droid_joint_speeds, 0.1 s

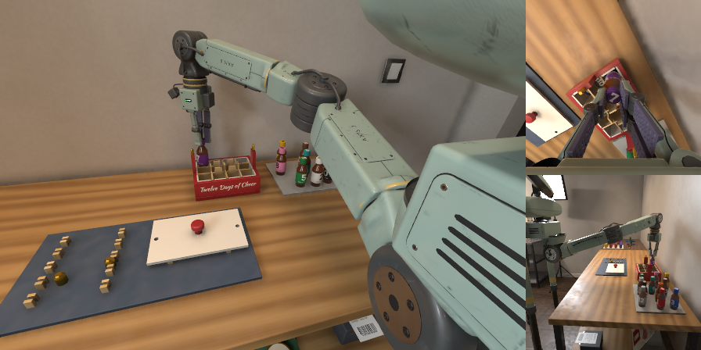R joints 7 108 -88 52 -77 102 -12, 839 218 148, 0 0 -100, 84 -54 0, 20. Torso joints 618. Base. Camera 131 222 418, 83 -24 -50, -26 -97 3

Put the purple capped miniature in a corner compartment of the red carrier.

[0.09, -0.10, -0.03, 0.18, -0.03, -0.13, 0.07, 0.92, 0.000, 0.000, 0.000, 0.00]
